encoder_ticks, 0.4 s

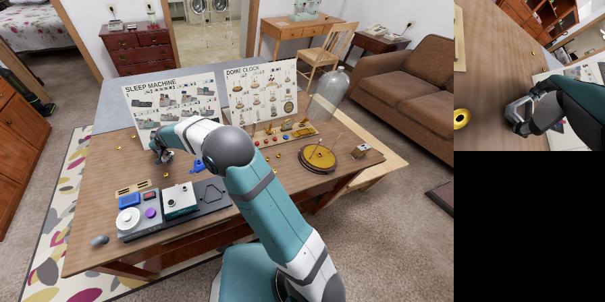R joints -51 44 82 15 -20, 495 536 22, 20 -9 -98, 39 92 0, 61, tips 15 9 124, 21 85 125, 4 85 125. Torso joints 485. Base. Head 7 50. Camera 17 182 653, 64 8 -76, 12 -99 0
1471,2550,2978,2223,1817,61,15,9,124,21,85,125,4,85,125,485,0,0,2048,2125,2612

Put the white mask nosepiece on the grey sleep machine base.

1471,2539,2981,2230,1817,46,16,24,123,21,75,125,4,77,125,485,0,0,2048,2126,2612
